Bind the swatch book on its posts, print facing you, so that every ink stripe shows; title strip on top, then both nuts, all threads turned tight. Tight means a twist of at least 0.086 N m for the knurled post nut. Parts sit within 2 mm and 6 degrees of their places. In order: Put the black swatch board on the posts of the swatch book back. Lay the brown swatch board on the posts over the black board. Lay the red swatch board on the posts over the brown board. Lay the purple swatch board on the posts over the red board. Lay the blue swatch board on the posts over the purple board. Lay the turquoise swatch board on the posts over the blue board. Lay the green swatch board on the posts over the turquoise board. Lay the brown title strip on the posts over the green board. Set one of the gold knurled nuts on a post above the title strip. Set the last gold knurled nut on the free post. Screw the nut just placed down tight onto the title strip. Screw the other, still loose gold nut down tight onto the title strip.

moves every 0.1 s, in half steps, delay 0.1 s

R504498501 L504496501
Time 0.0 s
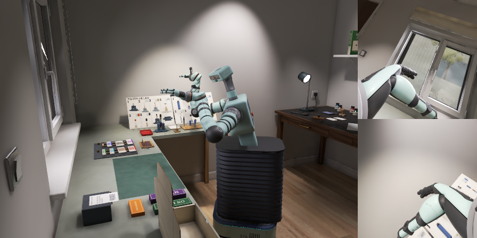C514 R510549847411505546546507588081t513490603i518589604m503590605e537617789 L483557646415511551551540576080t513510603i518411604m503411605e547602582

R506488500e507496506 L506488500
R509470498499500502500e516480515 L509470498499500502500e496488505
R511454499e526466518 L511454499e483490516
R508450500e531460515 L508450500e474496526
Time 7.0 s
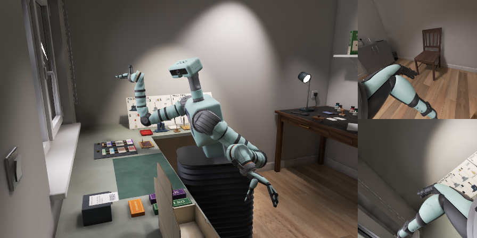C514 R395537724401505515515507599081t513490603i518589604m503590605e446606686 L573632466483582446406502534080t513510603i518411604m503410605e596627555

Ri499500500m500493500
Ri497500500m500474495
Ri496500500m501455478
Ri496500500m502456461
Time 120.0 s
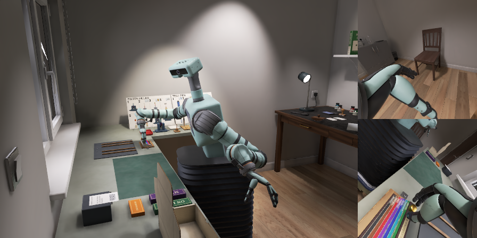C514 R436649704500600500528500404023t513522605i520558605m506557605e495610745 L573632467483582446406502534080t513510603i518411604m503410605e596627555

R501496498500464500500t500505499i500497499m500497499
R500496500502488501500t500498500i500499500m500501500
Rt500498500
hold
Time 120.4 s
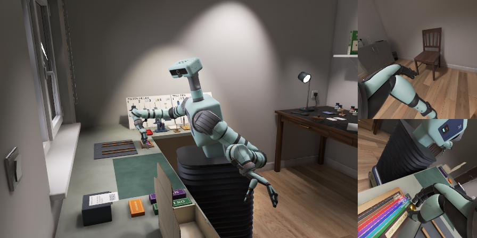C514 R436649704500600500549500413018t513524604i520556605m506555605e491609744 L573632466483582446406502534080t513510603i518411604m503410605e596627555

hold
hold
R502496499t500504500i500495500m500496500
R502496499501502498500
R502498499t500504500i500495500m500496500
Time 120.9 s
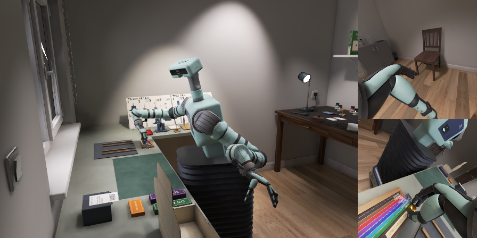C514 R436649704500600500548500413015t513525604i520553605m506553605e491608744 L573632466483582446406502534080t513510603i518411604m503410605e596627555

Rt500504500i500495500m500496500
Rt500499500i500495500m500496500
R502496499499508502500m500498500
R502496499500546500500t500505499i500498499
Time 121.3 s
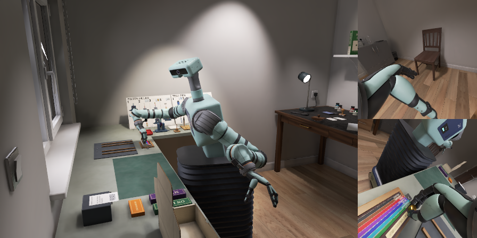C514 R436649704501600500547500412013t513525605i520549606m506550605e490608744 L573632466483582446406502534080t513510603i518411604m503410605e596627555

R502498501500584500500t501511497i499498498m500498498e568520518
R502498501500602500500t501514496i499497498m500497498
R502498501500608500500m499496498e587518515
R502498499501608502500i499495499m499495498
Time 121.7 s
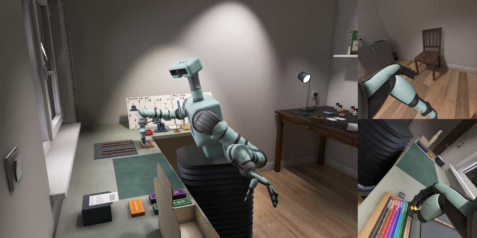C514 R436649704501600500485501401010t512527604i520549605m506551605e503611747 L573631467482582446406502534080t513510603i518411604m503410605e596627555

R502498499501606502500t502510498m499494498e576512505
R502498499499606502500
R502498499499608502500e540510497
R502498499500608500500
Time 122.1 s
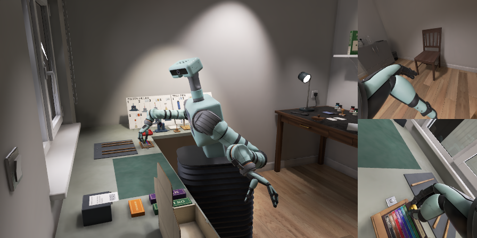C514 R436649704501600501412501453009t512528604i520549606m505551605e520614749 L573632466483582446406502534080t513510603i518411604m503410605e596627555

R501498498500608500500e491530487
R500500500502608501500
R502500501502608501500e443540473
R502498499502604501500
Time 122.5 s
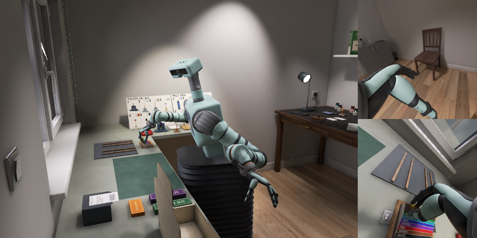C514 R436650704501600499403502523009t512528604i520550606m505551605e517618746 L573632466483582446406502534080t513510603i518411604m503410605e596627555

R502498499502598501500t502507498m500495498
R500498500504564501500t501503499i499497499m500498499
Rt499499500i500499500m500501500
R504498501501472498500t499499500i500501500m500502500
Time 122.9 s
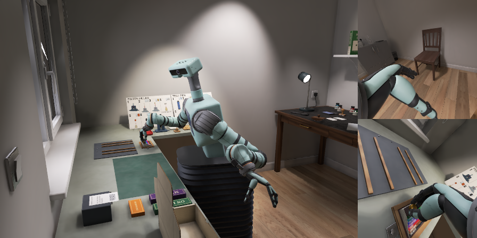C514 R436650704500600500431500573010t513528605i520550606m505551605e503626739 L573632466483582446406502534080t513510603i518411604m503410605e596627555

R504498501499430498500t500499500i500502500m500502500
R502498501500406500500t500498500i499502500m500502500
R501496498499396502500t500496500i499504499m500504500
R500494500499392502500t500496500i499505499m500504500e561460528
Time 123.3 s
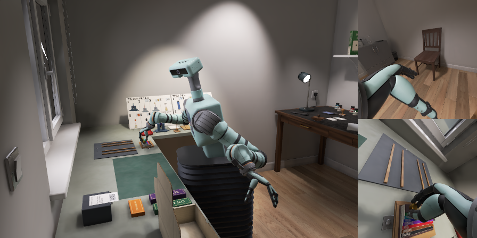C514 R437650704502600500404502527015t513526605i520553606m505554605e512621744 L573632467483582446406502534080t513510603i518411604m503410605e596627555

R500496500499390502500i500503499m501502500
R500496500498390501500e514466517
R499496502498392501500
R499496502498392501500e463484504
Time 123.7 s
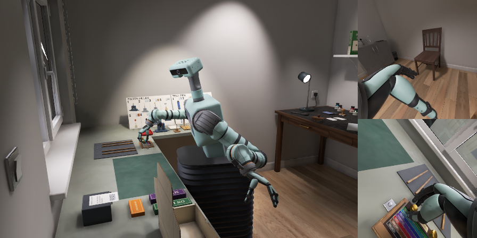C514 R437650704502600501415502447021t512523605i520557605m505557605e520612749 L573632466483582446406502534080t513510603i518411604m503410605e596627555

R498496499498392501500
R499494498498392501500e427496492
R501494498498392499500
R500494500498390499500t500506500i500496500m500495500
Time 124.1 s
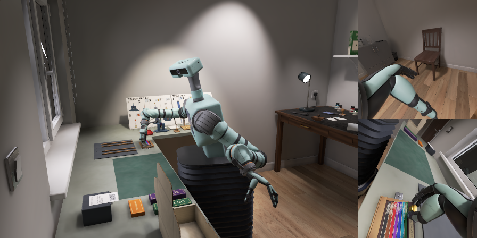C514 R437650704500600501491501400021t512523605i520557605m506556605e504609748 L573632467483582446406502534080t513510603i518411604m503410605e596627555

R500494500498390499500
R500494500500416500500t500506500i500496500m500495500
R501494498500462500500t500500499i500496500m500495500
Ri500496500m500497500
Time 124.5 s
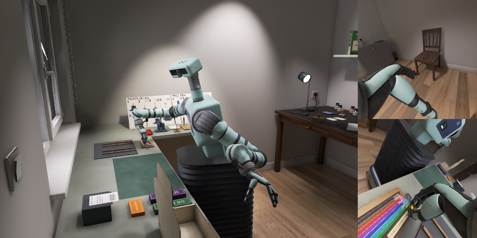C514 R436650704500600500547500412013t513526605i520553605m506552606e492607745 L573632466483582446406502534080t513510603i518411604m503410605e596627555

Ri500496500m500500499
R502496501502524501500i500495500e517510505
R500498500502568501500t500500501i500495500m500501500
R502498499500596500500t500503500i500499500m500497500
